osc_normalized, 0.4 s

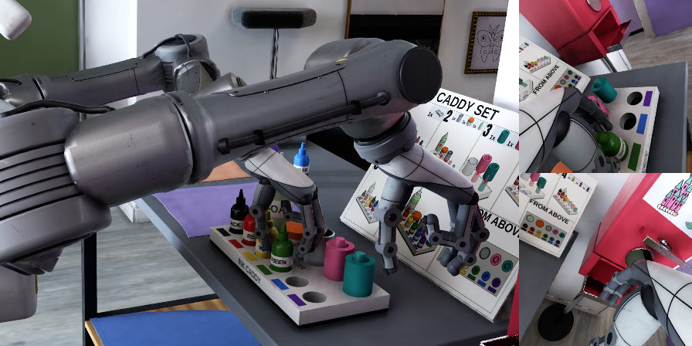R 467 -527 184, 0 0 -100, 97 -26 0, 56, tips 13 15 134, 25 86 135, 7 87 135, -11 44 71. L 474 -204 66, 0 0 -100, -72 70 0, 38, tips 14 -23 134, 25 -78 136, 7 -78 136, -11 -43 71. Base. Camera -56 -1136 525, 44 85 -31, 90 -44 6

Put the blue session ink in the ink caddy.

[0.000, 0.000, 0.000, 0.000, 0.000, 0.000, -0.08, 0.000, 0.000, 0.000, 0.000, 0.000, 0.000, 0.000, 0.000, 0.000, 0.000, 0.000, 0.000, 0.003, -0.001, 0.189, 0.000, 0.000, 0.000, 0.26, 0.000, 0.000, 0.000, 0.000, 0.000, 0.000, 0.000, 0.000, 0.000, 0.000, 0.000, 0.000, 0.000, 0.000, 0.000]
